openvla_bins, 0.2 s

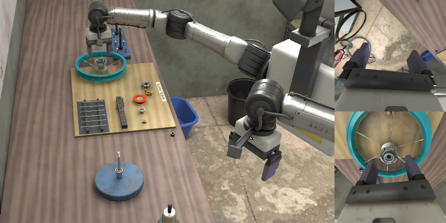R -281 -246 1791, -4 80 59, -93 18 -31, 68. L 198 116 1018, -5 80 60, -64 -48 60, 94. Base. Camera 1830, 5 -80 -60

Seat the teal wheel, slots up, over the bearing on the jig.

128 140 137 129 129 128 185 128 128 128 128 128 128 255 128 128 128
